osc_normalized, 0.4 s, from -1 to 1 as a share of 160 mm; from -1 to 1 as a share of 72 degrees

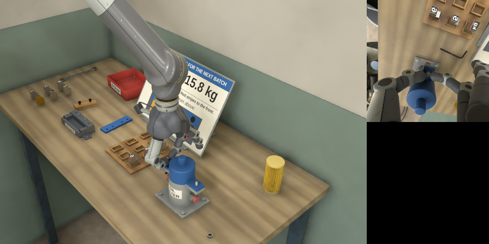R 553 -328 102, 0 0 -100, 98 20 0, 10, tips 0 -17 158, 30 108 169, 0 15 160, -30 108 169. Base. Camera -11 -1001 818, 56 61 -56, 74 -68 0

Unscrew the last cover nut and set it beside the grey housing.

[0.007, -0.004, 0.001, 0.001, 0.000, -0.549, 0.99, 0.000, 0.036, 0.000, 0.000, 0.100, -0.074, 0.000, -0.038, 0.000, 0.000, 0.106, -0.074, 0.000, 0.000, 0.000]
